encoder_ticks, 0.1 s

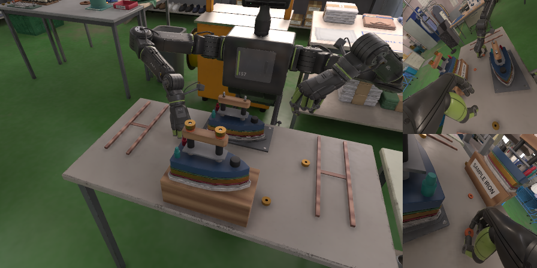R joints 112 56 -120 117 78 -41 29, 469 -173 7, 1 0 -100, 79 61 0, 8, tips 18 30 107, 18 63 109, 6 44 65, -10 41 58, -21 41 53. L joints 105 57 -71 93 118 -86 -20, 447 217 222, -4 -2 -100, -40 92 0, 29, tips 15 -25 124, 23 -68 125, 6 -69 126, -10 -40 66, -21 -39 59. Torso joints 236. Base. Camera 1165 142 667, -72 -26 -64, -34 94 0
3326,2690,686,3378,2937,1584,2378,8,18,30,107,18,63,109,6,44,65,-10,41,58,-21,41,53,3237,2692,1236,3111,3392,1066,1819,29,15,-25,124,23,-68,125,6,-69,126,-10,-40,66,-21,-39,59,236,0,0,2048

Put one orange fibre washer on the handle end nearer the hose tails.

3339,2691,696,3379,2961,1569,2366,0,18,33,105,18,58,106,6,44,64,-10,41,58,-21,41,53,3238,2692,1236,3112,3392,1066,1819,29,15,-25,124,23,-68,125,6,-69,126,-10,-40,66,-21,-40,59,236,0,0,2048
